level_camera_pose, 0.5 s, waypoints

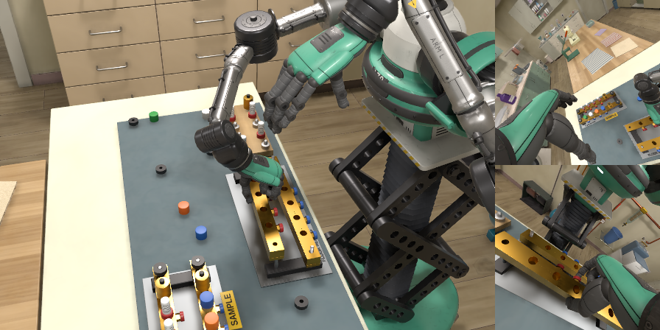R 30 853 897, -2 100 0, 98 2 22, 25, tips 16 18 125, 16 72 125, 6 45 63, -10 43 56, -22 42 51. L 87 474 686, 0 100 0, 94 0 34, 96, tips 15 12 123, 21 -106 124, 4 -106 125, -13 -107 122, -28 -104 102. Base. Camera 945, 0 65 76, 100 0 0
R507713474498600500598502522025t500500500i500500500m500500500r500500500l500500500 L522618422500600500594500534096t500500500i500500500m500500500r500500500l500500500 B500500500

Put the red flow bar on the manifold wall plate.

R508715474498600500598502522010t502527493i503474492r500499500
